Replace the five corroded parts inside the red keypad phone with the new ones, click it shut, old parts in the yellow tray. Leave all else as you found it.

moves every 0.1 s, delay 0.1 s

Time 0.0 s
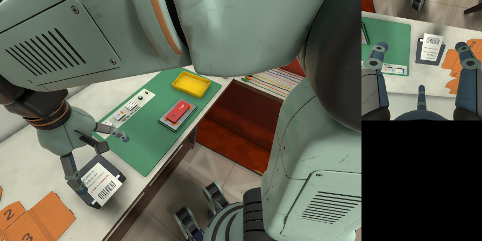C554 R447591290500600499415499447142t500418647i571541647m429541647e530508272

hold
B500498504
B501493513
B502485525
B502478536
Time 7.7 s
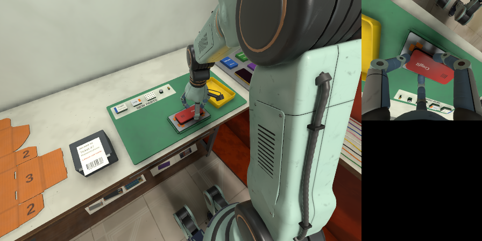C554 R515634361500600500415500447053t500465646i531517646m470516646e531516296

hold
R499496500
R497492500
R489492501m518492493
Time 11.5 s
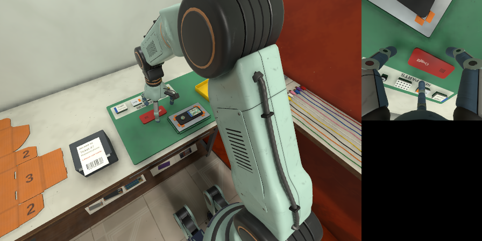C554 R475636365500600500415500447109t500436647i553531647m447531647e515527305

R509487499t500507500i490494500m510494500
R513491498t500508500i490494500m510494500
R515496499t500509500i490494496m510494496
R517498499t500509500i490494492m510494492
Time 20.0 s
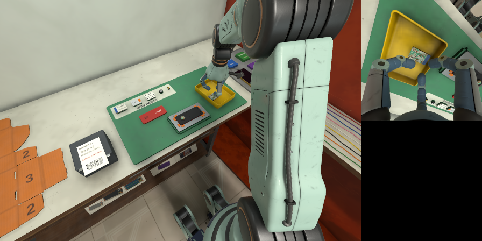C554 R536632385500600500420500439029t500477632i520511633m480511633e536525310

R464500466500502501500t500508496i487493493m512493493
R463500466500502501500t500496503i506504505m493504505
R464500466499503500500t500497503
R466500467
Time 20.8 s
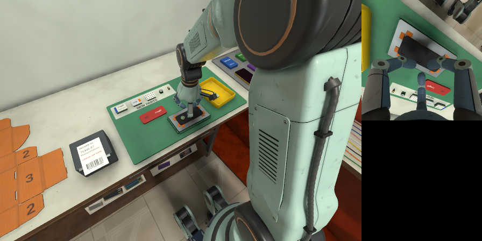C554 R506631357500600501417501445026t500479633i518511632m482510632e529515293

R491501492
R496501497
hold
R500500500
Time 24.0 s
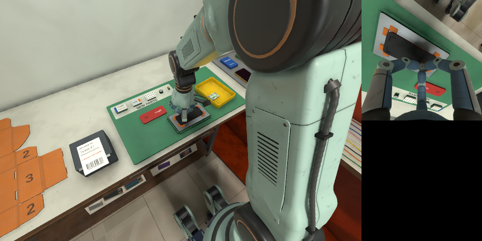C554 R503633354500600500416500446013t500486633i512507633m487507632e528515293

R526497536500498500500
R527500537500498500500
R528501539500498500500
R528500539500497500500
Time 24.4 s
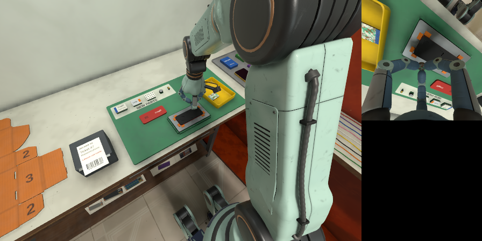C554 R514631369500600500418500443013t500486633i512507633m487507632e530519300

R527500538
R527500538501498499500
R527501538501498499500
R524508533501498500500
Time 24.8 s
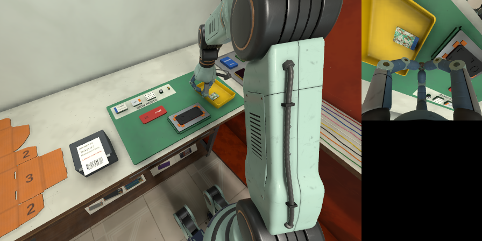C554 R526631386500600499420499440013t500486633i512507633m487507632e533526311

R519518525501497500500
R511523516
R504520507500499500500
R501514501500499500500
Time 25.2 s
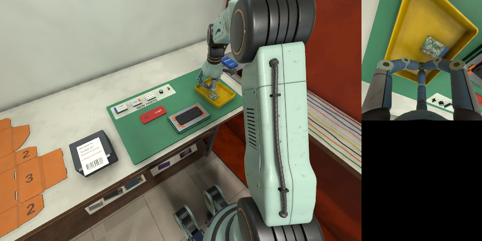C554 R534638397500600500422500437013t500486633i512507633m487507632e536534321

R500508499
R499505499
hold
hold
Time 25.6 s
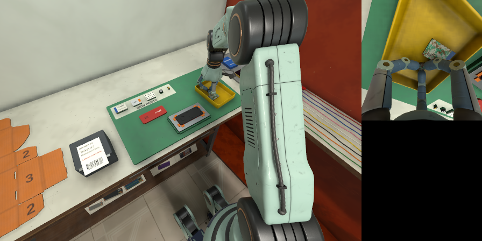C554 R534642398500600500423500437013t500486633i512507633m487507632e536536323

R500500500t500503498i496497497m504498498
R500499500t500501499i499499499m501499499
R500496500t500499500i501501500m499501500
R500493500t500497500i503502500m497502500
R501487500t500494500i505503500m495503500
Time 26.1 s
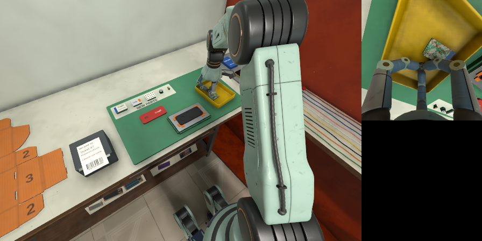C554 R534642398500600500423500437013t500485633i512507633m487507632e536536323

R499482498500501500500t500494500i506503500m495503500
R492479490500502500500
R485480480500502500500
R479488470500502500500
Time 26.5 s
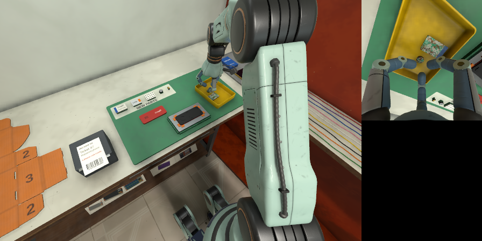C554 R533635396500600500422500438025t500479633i517510633m482510632e536532319

R474496464500502500500
R472500461500503500500
R472500461
R472500462499502500500
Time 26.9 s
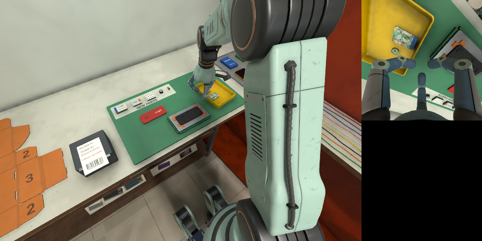C554 R522631381500600501419500441027t500479633i518511633m482511632e532523307

R473500462499503500500
R473500462
R475500464500502500500
R479500471500502500500
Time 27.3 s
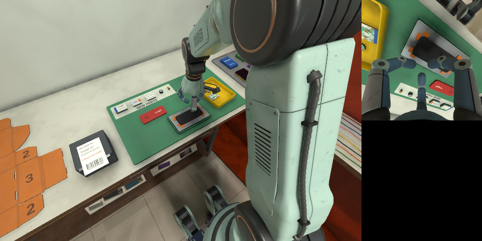C554 R510631364500600501417501444027t500479633i518511633m482511632e529517297

R483501478499502501500
R489504485499502501500
R494505492
R497503497
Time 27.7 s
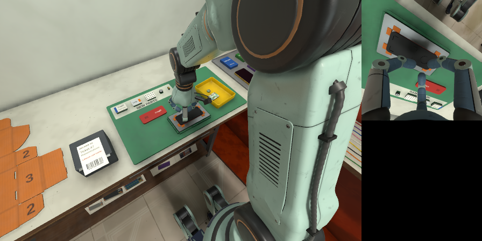C554 R503632354500600501416500446027t500479633i518511633m482511632e528515291

hold
hold
hold
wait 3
R500505500
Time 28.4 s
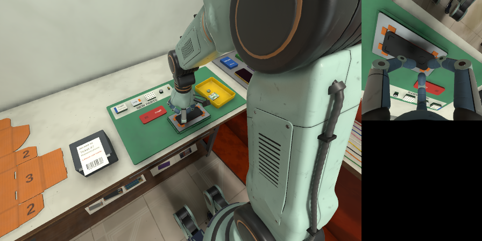C554 R502633353500600500416500446027t500479633i518511633m482511632e528515291

R500510500
R500513500
R500513500500501500500
R500509500
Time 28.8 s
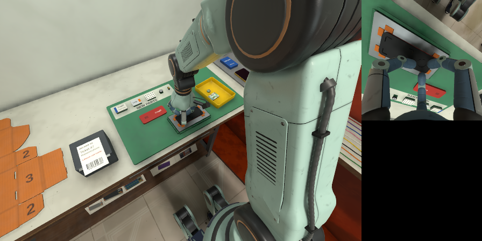C554 R502637353500600500416500446027t500479633i518511633m482511632e527516293

R500505500
R500503500
hold
hold
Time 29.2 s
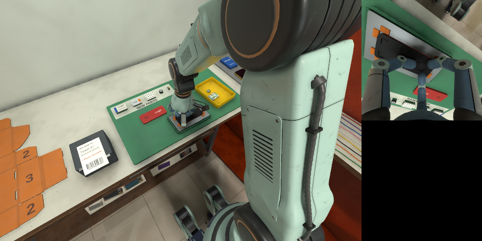C554 R502639353500600500415500447027t500479632i518511632m482511632e527517295

Rt500510500i492495500m508495500
Rt500503499i497498499m503498499
Rt500506497i493496496m507496496
Rt500507495i490494493m509495493
R500500500
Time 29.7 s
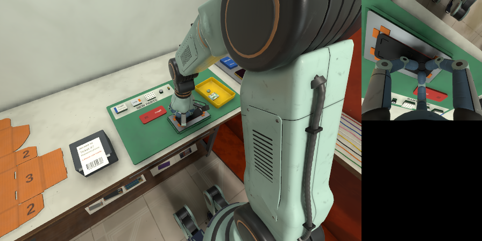C554 R502639353500600500415500447018t500483631i515509631m486508631e527517295

R500499500
R500498500
R500496500
R500495500
R500494500
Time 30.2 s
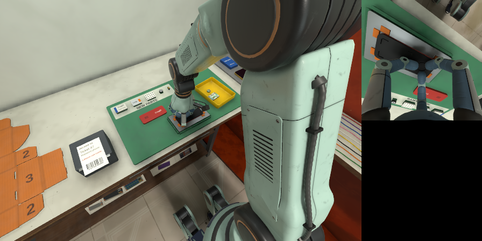C554 R502639353500600500415500447017t500484632i514509632m486508632e527517294

R500495500
hold
hold
hold
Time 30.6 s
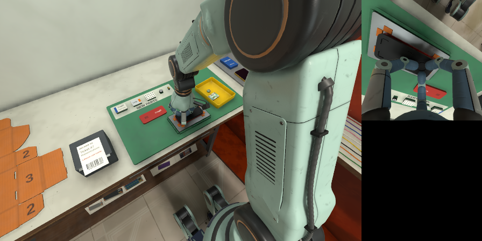C554 R502637353500600500415500447017t500484632i514509632m486508632e527516293

R498496499
R495493497
R488494493
R479497487
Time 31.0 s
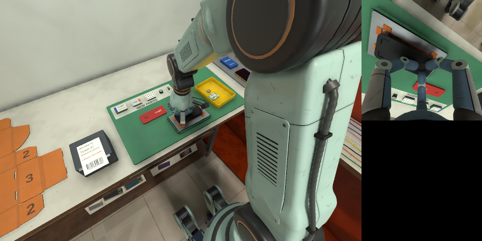C554 R500635352500600500415500447017t500484632i514509632m486508632e527515292

R470499481
R464500477
R460500476
R458500474
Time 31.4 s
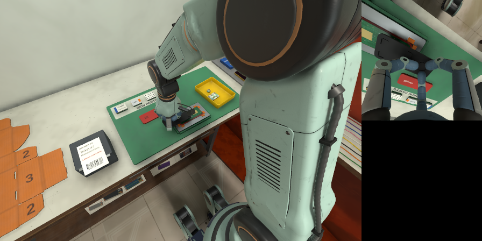C554 R487634343500600500415500447017t500484632i514509632m486508632e525515290

R458500474
R459502474
R465509478
R472515483
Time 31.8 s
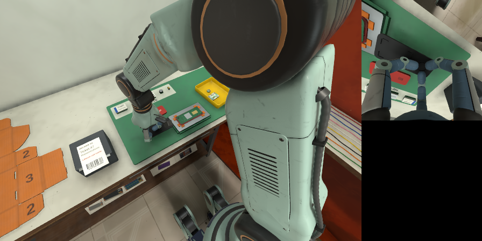C554 R469635332501600500415501447017t500484632i514509632m486508632e519516288

R485518490
R495516497
R500512500
R501507500
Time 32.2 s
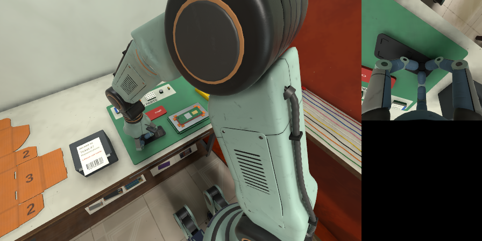C554 R463642328500600500415500447017t500484632i514509632m486508632e513519290

R500503500
R500501500
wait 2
R500500500t500504498i495497496m505497497
R500499500t500499500i499500500m501500500
R500496500t500498500i502501500m498501500
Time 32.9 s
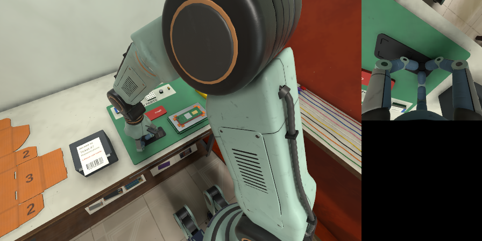C554 R463643328500600500415500447017t500484632i514509632m486508632e512520291

R500492500t500495500i504502500m496502500
R500486500t500489500i510506500m490506500
R502480501t500485503i513508503m487508503
R512477507i511506503
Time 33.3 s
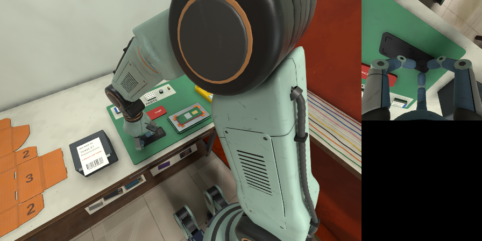C554 R463639328500600500415500447031t500476632i520512632m480511632e514519289

R524479515m493504502
R535487522
R542496527
R545500529
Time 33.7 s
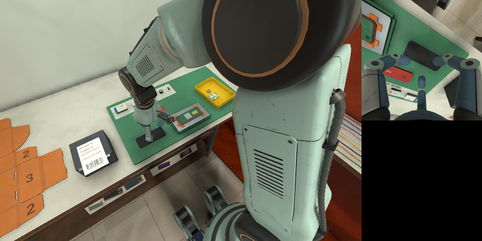C554 R475631336499600500415499447050t500466635i528516635m471517634e521515287

R545500528
R546500528
R545500528
R544500528
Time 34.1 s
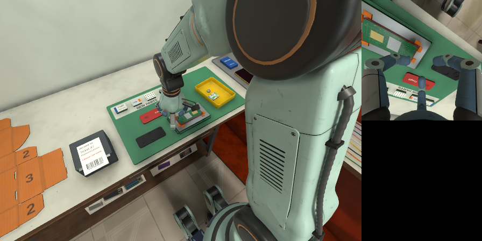C554 R495631348499600500415499447051t500466635i529516635m471517634e527514289

R541501525
R534501521
R526501517
R517504511
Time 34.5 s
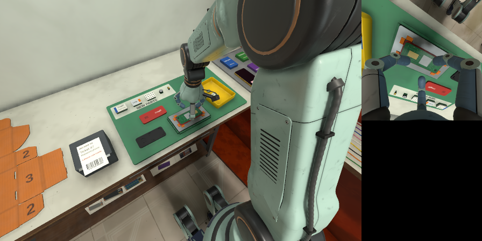C554 R511632359499600500415499447051t500466635i529516635m471517634e530515293

R509506506
R504504503
hold
hold
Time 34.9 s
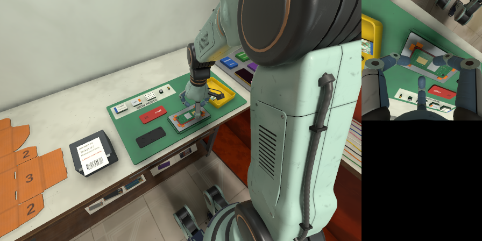C554 R515633361500600500415500447051t500466635i529516635m471517634e531516295

hold
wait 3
R500505500
R499510500
R499513500
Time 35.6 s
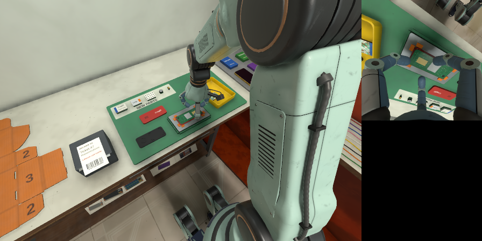C554 R515635361500600500415500447051t500466635i529516635m471517634e531516296

R500512500
R500509499
R500506500
hold
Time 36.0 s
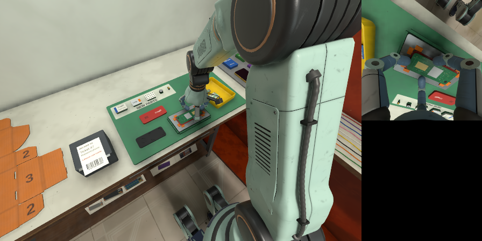C554 R515639361500600500415500447051t500466635i529516634m471517634e530518299

hold
Rt500505498i496498498m504497498
hold
Rt500500499
Rt500501499i499499500m501500500
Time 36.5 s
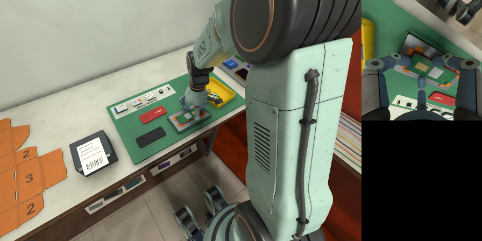C554 R515640361500600500415500447047t500468634i527516633m473515633e530518299

Rt500503499i496498499m503499499
hold
R499500500t500504498i495498498m504499498
R499499500m505498498
R499498500
R499496500
R499494500
